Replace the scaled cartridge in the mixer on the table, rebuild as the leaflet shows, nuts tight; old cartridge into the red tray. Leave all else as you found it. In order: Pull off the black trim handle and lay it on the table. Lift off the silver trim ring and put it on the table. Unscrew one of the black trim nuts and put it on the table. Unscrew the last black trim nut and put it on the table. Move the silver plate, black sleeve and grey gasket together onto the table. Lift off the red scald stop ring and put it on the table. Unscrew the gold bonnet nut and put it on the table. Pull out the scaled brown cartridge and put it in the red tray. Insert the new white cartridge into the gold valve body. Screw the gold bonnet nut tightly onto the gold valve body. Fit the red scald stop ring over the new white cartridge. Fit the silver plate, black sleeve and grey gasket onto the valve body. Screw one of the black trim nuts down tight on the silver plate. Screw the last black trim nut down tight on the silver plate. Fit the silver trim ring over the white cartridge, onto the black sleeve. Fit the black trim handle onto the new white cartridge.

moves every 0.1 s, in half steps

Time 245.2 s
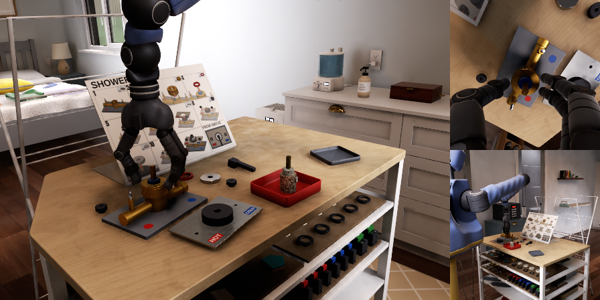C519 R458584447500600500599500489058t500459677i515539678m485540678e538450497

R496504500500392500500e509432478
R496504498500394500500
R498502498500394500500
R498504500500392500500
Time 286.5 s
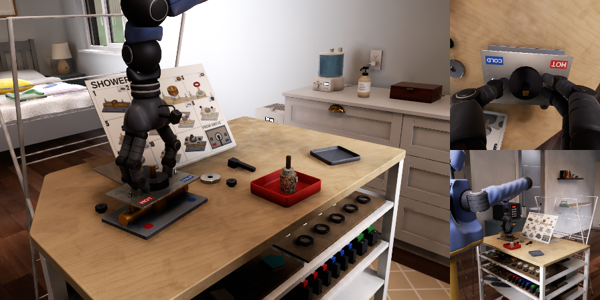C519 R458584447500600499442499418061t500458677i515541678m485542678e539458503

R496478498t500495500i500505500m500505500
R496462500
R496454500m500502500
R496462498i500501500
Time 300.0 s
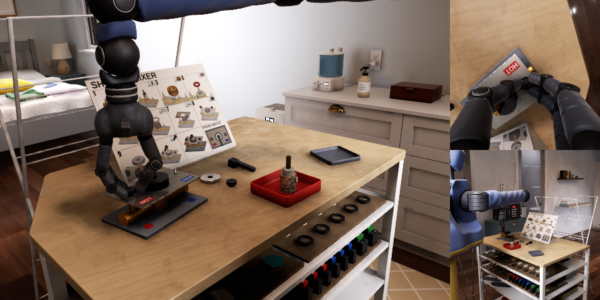C519 R449583433497600500401497487012t500482677i515516678m485516678e533485497

R496504498500590500500
R496504500500566500500
R496504500500530498500e504478506
hold
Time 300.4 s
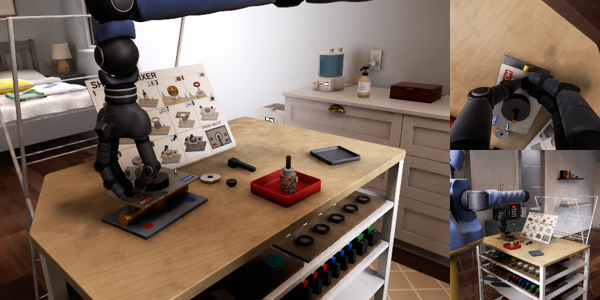C519 R449583432498600501406497533012t500481677i515516678m485516678e532485496

hold
R496504500500496500500i500493497m500494497e508476512
R496504500500494500500t500505498i500497499m500497499
R496498500500488500500t500499500i500501500m500501500e508454512
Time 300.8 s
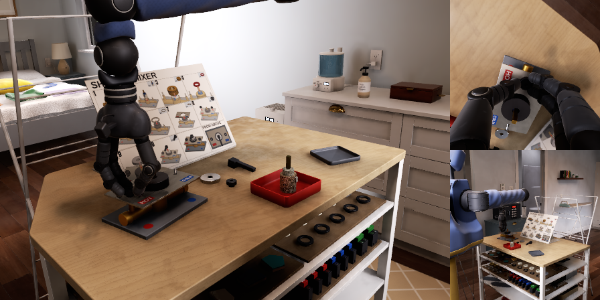C519 R449583432498600501405497531012t500481677i515516678m485516678e532484496

R496494502500480500500t500498500i500502500m500502500
R496488502500470500500t500497500i500503500m500503500e508470512
R496490500500460498500t500497500i500504500m500504500
R494498500500436498500t500496500i500505500m500506500
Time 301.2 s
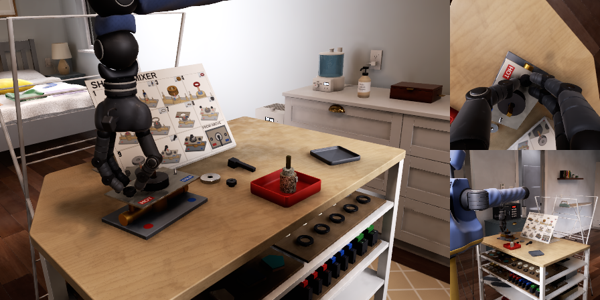C519 R449580433497600500401497512019t500478677i515519678m485519678e533479496

R496506498500414500500
R496502500500404500500i500503500e510458512
R496504500500402500500
R494504500500400500500e508452506
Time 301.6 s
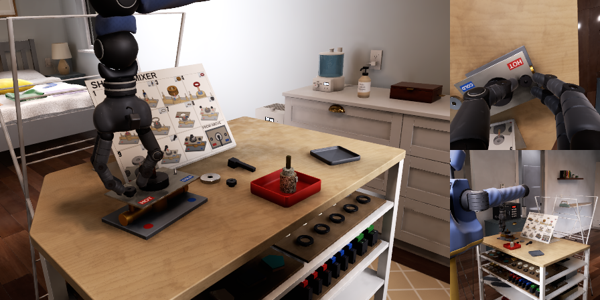C519 R449580433498600499415497447026t500475677i515523678m485523678e533474496

R494502500500402498500
R496504500500400498500
R494506500500402500500e508448502
R494504502500400500500
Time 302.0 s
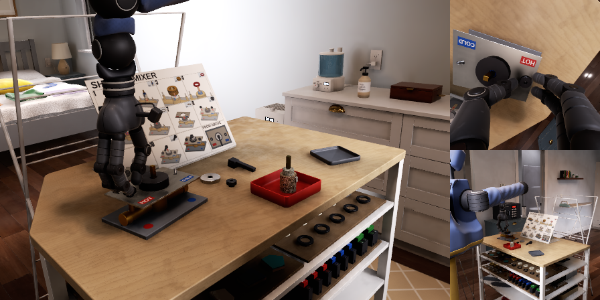C519 R448580433499600498471497404026t500475677i515523678m485523678e532467494

R494502500500398500500
R494504498500398498500e504442488
R494504498500398498500
R494504498500398500500
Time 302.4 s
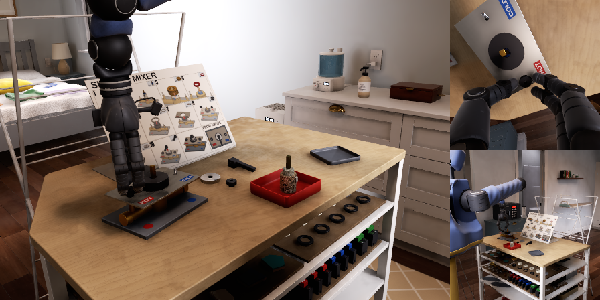C519 R448580433502600498545497411026t500475677i515524678m485523678e531459488

R494504498500398500500e507438484
R494504498500396500500
R496504498500394500500
R496504498500394500500e509430476
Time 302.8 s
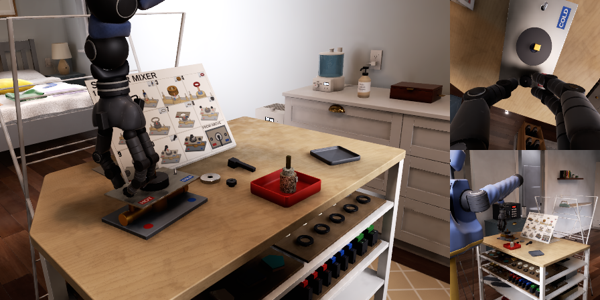C519 R448580433503600499594497466026t500475677i515524678m485523678e530451482

R496504498500392500500
R496504498500392500500
R496504498500390500500
R498504498500392500500e511426462
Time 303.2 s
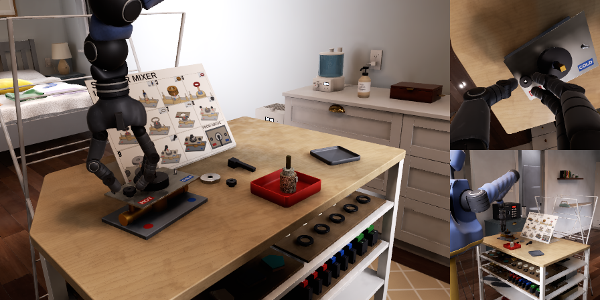C519 R448580432502600501589497545026t500475677i515524678m485523678e529442474

R498504498500392500500
R498504500500392500500
R498504500500392500500
R498504500500392500500
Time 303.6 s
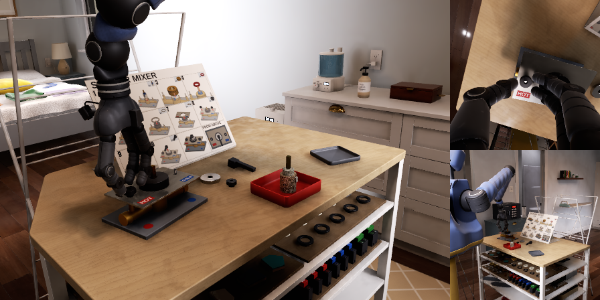C519 R448580432501600503531497595026t500475677i515524678m485523678e529432464

R498504500500392500500
R498506500500394500500
R498514500500416500500e515456478
R498524502500446500500e510484510
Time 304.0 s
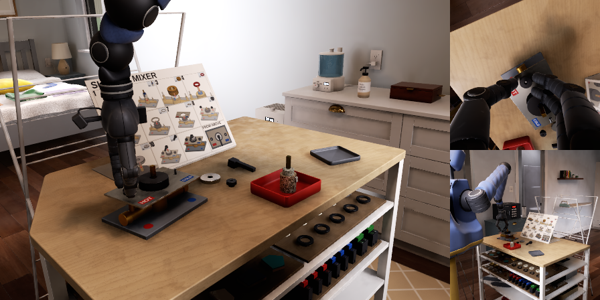C519 R448581432499600503459497591026t500475677i515524678m485523678e530426457

R496522502498474500500e509490520
Re512480512
R496504502500500500500
R498502500
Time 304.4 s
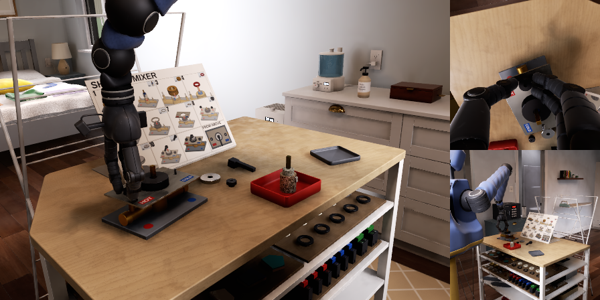C519 R448583432498600502449498586026t500475677i515524678m485523678e529429459

hold
hold
Rt500506500i500495500m500495500
Re514476510
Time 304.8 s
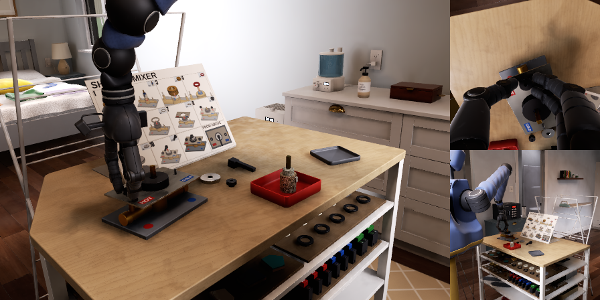C519 R448583432498600502449497586025t500476677i515523678m485523678e529429459

Rt500506500i500495500m500495500e514478514
Rt500501500i500494500m500495500
Rt500500499i500495500m500495500
Ri500495500m500495500
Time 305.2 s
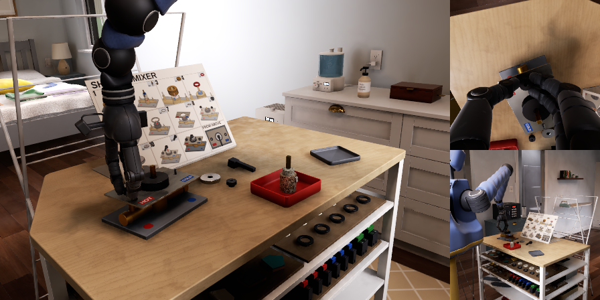C519 R448583432498600502449497586016t500478677i515516679m485517678e529430461

Rt500505498i500498499m500499499
R498504498t500511497i500495498m500496498
Rt500516494i500491496m500492496
Rt500517494i500489496m500489496
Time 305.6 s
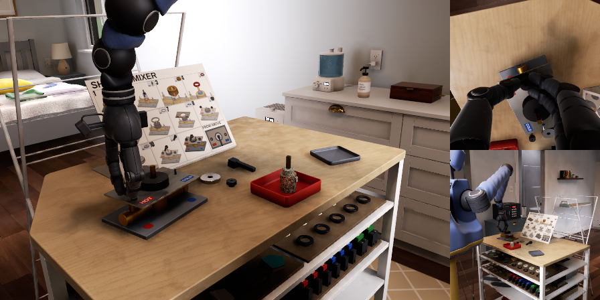C519 R449583432498600502449497586013t500481676i515516678m485516678e529430461

R496504500500520498500t500515494i500488495
R494504500500560498500m500489496
R494504500500594500500
R494502502500608500500
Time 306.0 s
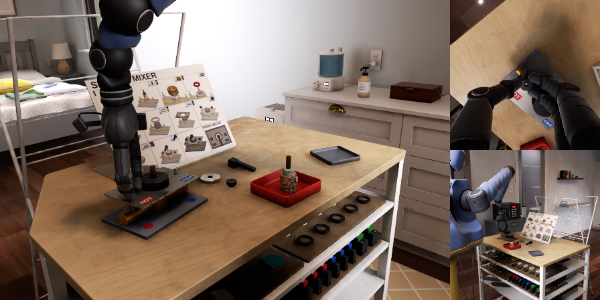C519 R448583432500600503485497599012t500482676i515516678m485516678e529434465

R494502502500610500500
R494504502500608500500
R496504502500608500500
R496502502500608500500
